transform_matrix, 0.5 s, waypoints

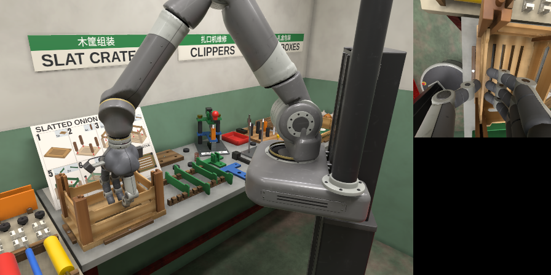R 514 177 110, 8 -5 -100, 86 -50 10, 9, tips 0 -15 175, 30 18 177, 0 17 178, -30 17 178. Base. Camera 54 801 570, 29 -89 -34, -95 -31 0
matrix: 0.507 0.858 0.082 0.514 0.862 -0.504 -0.051 0.177 -0.002 0.096 -0.995 0.110; gripper: 0.009; thumb: 0.000 -0.015 0.175; index: 0.030 0.018 0.177; middle: 0.000 0.017 0.178; ring: -0.030 0.017 0.178
base: 0.000 0.000 0.000

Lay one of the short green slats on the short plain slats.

matrix: 0.503 0.861 0.082 0.514 0.864 -0.500 -0.050 0.177 -0.002 0.096 -0.995 0.119; gripper: 0.019; thumb: 0.000 -0.021 0.176; index: 0.030 0.020 0.178; middle: 0.000 0.020 0.178; ring: -0.030 0.019 0.178
